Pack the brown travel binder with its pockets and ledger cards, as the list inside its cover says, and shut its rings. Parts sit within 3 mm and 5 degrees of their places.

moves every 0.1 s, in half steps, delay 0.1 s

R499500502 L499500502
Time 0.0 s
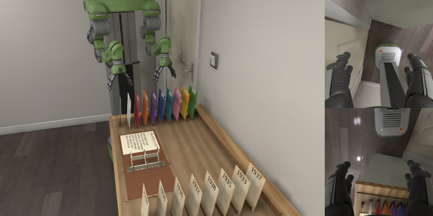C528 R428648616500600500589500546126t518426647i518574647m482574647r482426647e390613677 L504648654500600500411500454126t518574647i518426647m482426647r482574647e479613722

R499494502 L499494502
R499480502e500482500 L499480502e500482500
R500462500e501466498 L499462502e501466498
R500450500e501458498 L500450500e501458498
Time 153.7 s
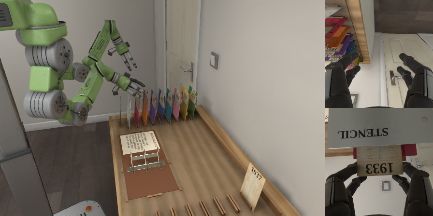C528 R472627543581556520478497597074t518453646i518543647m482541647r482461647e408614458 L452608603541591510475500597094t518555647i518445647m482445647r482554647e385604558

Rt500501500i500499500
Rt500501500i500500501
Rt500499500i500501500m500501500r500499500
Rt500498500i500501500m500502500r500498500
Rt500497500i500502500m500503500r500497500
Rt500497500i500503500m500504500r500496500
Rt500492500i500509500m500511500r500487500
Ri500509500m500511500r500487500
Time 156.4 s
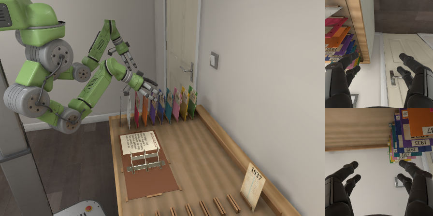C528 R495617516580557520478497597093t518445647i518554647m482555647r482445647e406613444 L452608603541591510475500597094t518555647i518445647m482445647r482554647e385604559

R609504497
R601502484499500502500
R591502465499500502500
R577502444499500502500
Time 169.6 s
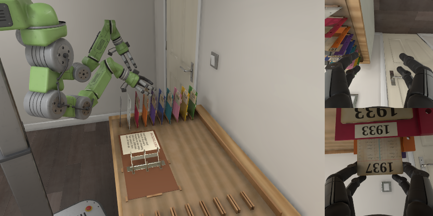C528 R483626546580557519478498598074t518453647i518543647m482541647r482460647e412610463 L452608603541591510475500597094t518555647i518445647m482445647r482554647e385604558

hold
hold
hold
R498496499
R498490499
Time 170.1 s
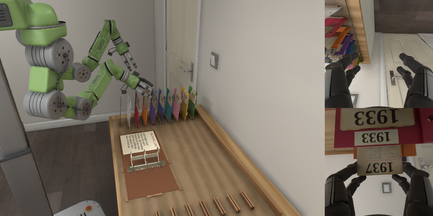C528 R484627546580557519478498597074t518453647i518543647m482541647r482460647e411610462 L452608603541591510475500597094t518555647i518445647m482445647r482554647e385604558

R498482496
R498474496
R499468497
R498464499
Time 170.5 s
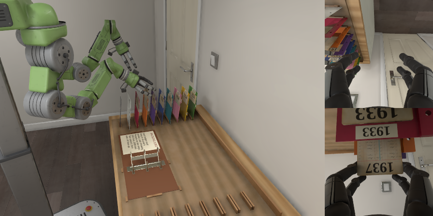C528 R483624546580557519478498597074t518453647i518543647m482541647r482460647e412610463 L452608603541591510475500597094t518555647i518445647m482445647r482554647e385604558

R498464499
R499462497
R499466497
R498470496
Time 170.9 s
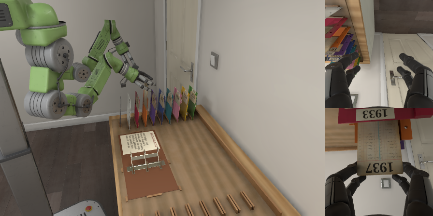C528 R483617546580557519478498597074t518453647i518543647m482541647r482460647e412608464 L452608603541591510475500597094t518555647i518445647m482445647r482554647e385604558

R498478499
R499486497
R499492497
hold
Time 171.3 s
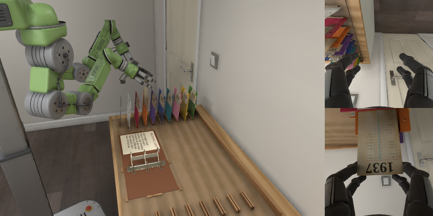C528 R483612546580557519478498597074t518453647i518543647m482541647r482460647e412606466 L452608603541591510475500597094t518555647i518445647m482445647r482554647e385604558

hold
hold
R499500497502500497500
R498500496503502495500
R499506494503502492500
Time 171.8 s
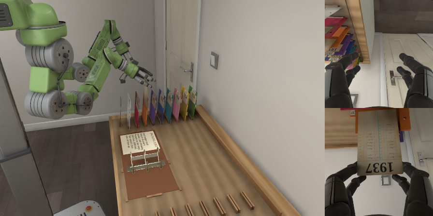C528 R483612546581556519478498597074t518453647i518543647m482541647r482460647e412606465 L452608603541591510475500597094t518555647i518445647m482445647r482554647e385604558

R499510494504500491500
R497520498
R497526498
R498534499
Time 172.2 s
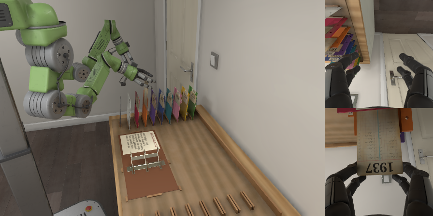C528 R483614546583551520478497598074t518453647i518543647m482541647r482460647e411608463 L452608603541591510475500597094t518555647i518445647m482445647r482554647e385604558

R498536499
R499536497
R499532497
R499522497
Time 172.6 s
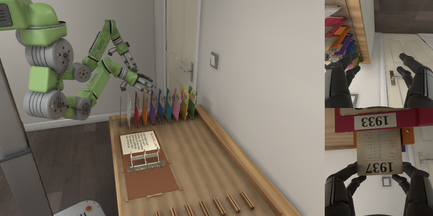C528 R483622546583551520478497598074t518453647i518543647m482541647r482460647e411611461 L452608603541591510475500597094t518555647i518445647m482445647r482554647e385604558

R498514499
R499506497
hold
hold
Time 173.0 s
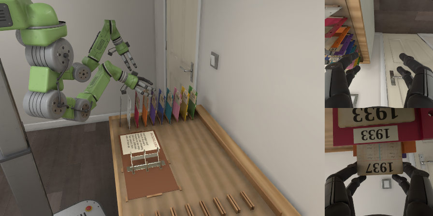C528 R483626546583551520478497598074t518453647i518543647m482541647r482460647e411612461 L452608603541591510475500597094t518555647i518445647m482445647r482554647e385604558

hold
Rt500501500i500499500 Lt500506500i500494500m500494500r500506500
Rt500499500i500500501 Lt500512500i500488500m500488500r500512500
Ri500501500m500501500r500499500 Lt500516500i500484500m500484500r500516500
Rt500498500i500502500m500502500r500498500 Lt500514498i500483497m500483497r500518497
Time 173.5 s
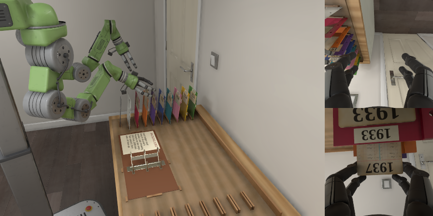C528 R483626546583551520478497598076t518452647i518544647m482541647r482460647e411612461 L452608603541591510475500597112t518564647i518437647m482437647r482563647e385604558

Rt500498500i500502500m500503500r500497500 Lt500511497m500488497
Rt500497500i500503500m500504500r500496500 Lt500508498i500494498
Rt500493500i500509500m500512500r500488500 Lt500504499
Rt500495500
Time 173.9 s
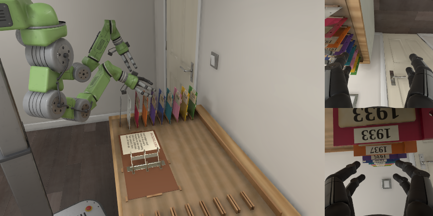C528 R483626546583551520478497598082t518449647i518547647m482544647r482456647e411612461 L452608603541591510475500597126t518579645i518423645m482422644r482577644e385604558

Rt500498500 Lt500499500
Rt500501500
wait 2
R499494497
R501488496
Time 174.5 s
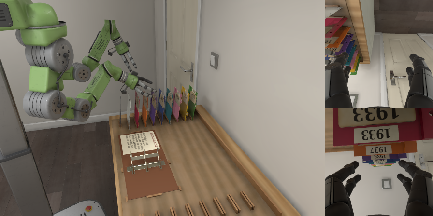C528 R483626546583551520478497598092t518446647i518554647m482554647r482447647e411612461 L452608603541591510475500597126t518578645i518422645m482422644r482578644e385604558

R508480491500498500500
R523474484498494503500
R546476476495488507500 L503500499501498498500
R569482467493480510500 L511506505502494497500e504504501
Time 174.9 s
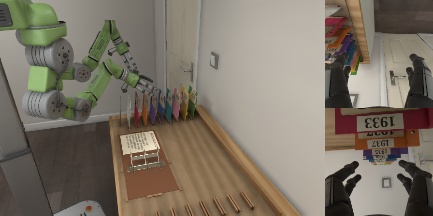C528 R486622545582552522476497597092t518446647i518554647m482554647r482446647e411611460 L451608603541591510475500597126t518578645i518422645m482422644r482578644e385604558

R585488461491476513500e510488490 L525514512503486495500e510510500
R593490457492474516500 L544522520505478493500
R595494456490472518500 L559530528505472489500
R597492457490472515500 L566532535506466487500
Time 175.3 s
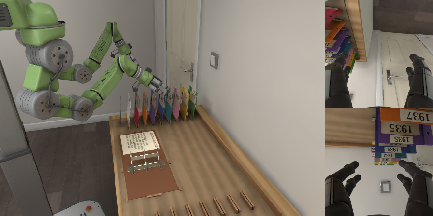C528 R502620537573561531461500592092t518446647i518554647m482554647r482446647e415608458 L457611606542589516466499594126t518578645i518422645m482422644r482578644e388607559

R591496458490472515500e565492518 L566534535506466487500e515512496
R582496461491474513500 L562532533508468488500
R566496467492480512500 L551526525507474490500
R545496477494488508500 L533516515506482492500
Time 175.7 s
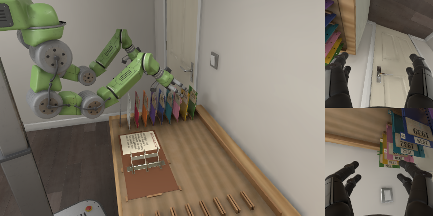C528 R521619530559571539444501583092t518446647i518554647m482554647r482446647e428605461 L471618614543585529446499584126t518578645i518422645m482422644r482578644e393609558

R521496487498494503500 L515506510503490495500
R506496495 L502502504502496497500
R497498498500498500500
L497498498
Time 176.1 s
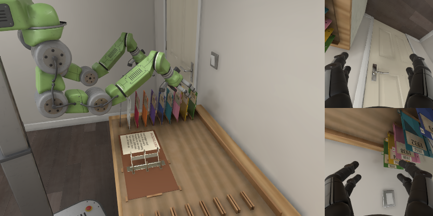C528 R528619526553574541439501579092t518446647i518554647m482554647r482446647e434602462 L476621617544583535438500579126t518578645i518422645m482422644r482578644e395610557

hold
hold
hold
hold
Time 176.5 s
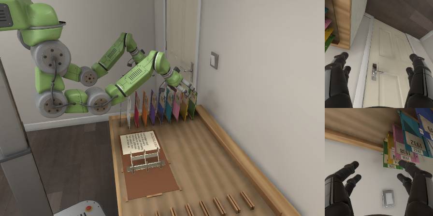C528 R527619526553574541438500579092t518446647i518554647m482554647r482446647e434602462 L476621616544583535438500579126t518578645i518422645m482422644r482578644e395610557

R497498501
L497498498
hold
hold
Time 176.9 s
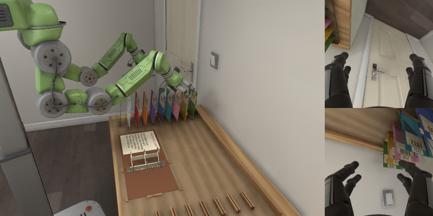C528 R527619527553574541438501579092t518446647i518554647m482554647r482446647e434602462 L476621616544583535438500579126t518578645i518422645m482422644r482578644e394610557

hold
B499500496
B497500485
B493501469
B490502452
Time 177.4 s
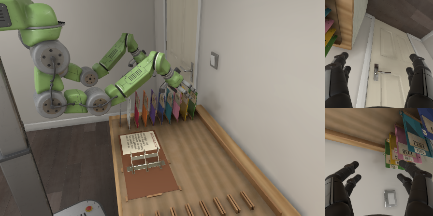C528 R528619522554574540440501580092t518446647i518554647m482554647r482446647e433602461 L479621613545583533441500580126t518578645i518422645m482422644r482578644e395610556

B487503440
B486503432
B485503429
B485503430
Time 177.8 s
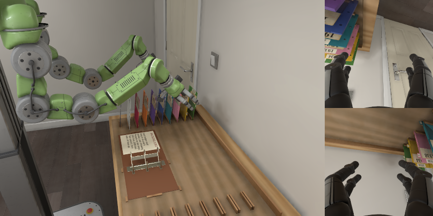C528 R529619490560574530455500589092t518446647i518554647m482554647r482446647e425602448 L496621588550583525456500590126t518578645i518422645m482422644r482578644e403610548

B486503436
B489502446
B492502459
B495501475
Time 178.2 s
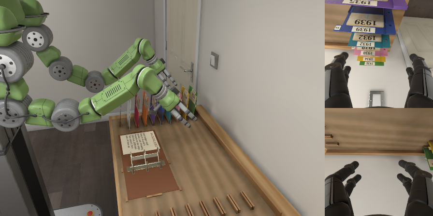C528 R524619458565574519472500596092t518446647i518554647m482554647r482446647e414602434 L509621560554583516472499596126t518578645i518422645m482422644r482578644e411610536

hold
hold
hold
hold
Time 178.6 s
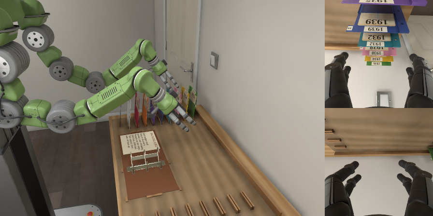C528 R523619453565574517474500597092t518446647i518554647m482554647r482446647e411602431 L511621556554583515475499597126t518578645i518422645m482422644r482578644e413610534

hold
hold
L500504500t500499501i500501501m500501501r500499501
L508514503
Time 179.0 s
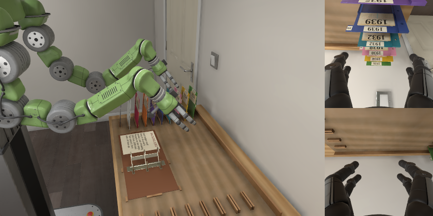C528 R523619453565574517474500597092t518446647i518554647m482554647r482446647e411602431 L511621556554583515475500597126t518578645i518422645m482422644r482578644e413610534

L514528505t500499500i500501500
L515538503
L509540501
L502538501
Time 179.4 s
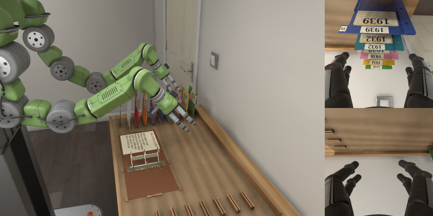C528 R523619453565574517474501597092t518446647i518554647m482554647r482446647e411602431 L514627557554583514475500597126t518577645i518423645m482423645r482577645e413611534

L496528499
L494518498
hold
hold
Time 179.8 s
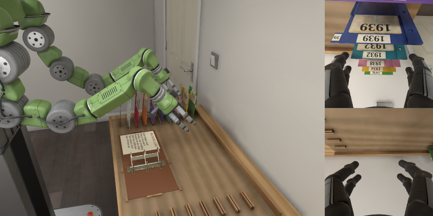C528 R523619453565574517474501597092t518446647i518554647m482554647r482446647e411602431 L514633557554583515475499597126t518577645i518423645m482423645r482577645e411613533

hold
L500500500
L500500500498500499500
L499498502
L499498502
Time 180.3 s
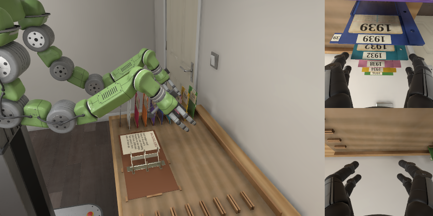C528 R523619453565574517474500597092t518446647i518554647m482554647r482446647e411602431 L514633557554583514475500597126t518577645i518423645m482423645r482577645e411613533

hold
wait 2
Lt500494502i500504502m500508502r500493502
Lt500489502i500510502m500513502r500488502
L497498501t500489501i500511501m500512501r500489501
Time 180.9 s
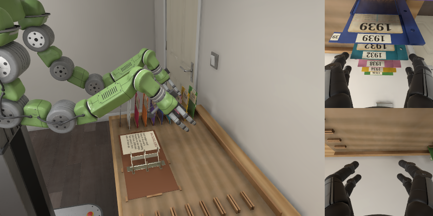C528 R523619453565574517474500597092t518446647i518554647m482554647r482446647e411602431 L515633557555583514475500597126t518576645i518424645m482425646r482575646e411613534

Lt500492500i500511500m500504500r500496500
Lt500503500i500499500m500503499r500497499
Lt500500501i500505502m500502500r500498500
Lt500497502i500508503m500505501r500495501
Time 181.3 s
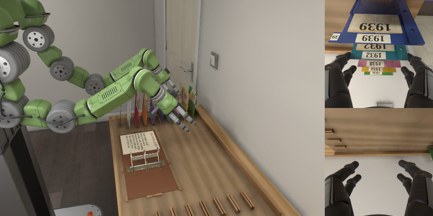C528 R523619453565574517474501597092t518446647i518554647m482554647r482446647e411602431 L515633557555583514475500597122t518569646i518431645m482436647r482565647e411613534

Lt500494502i500509502m500505501r500495501
L496496499t500493502
L494494498t500495501
L489492498t500495501
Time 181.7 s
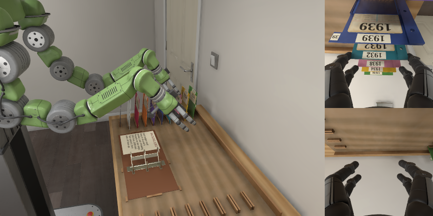C528 R523619453565574517474500597092t518446647i518554647m482554647r482446647e411602431 L514633557555583514475500597121t518569647i518432646m482441648r482560648e411613534

L483488496
L482486495
L486488495
L491492496499500502500
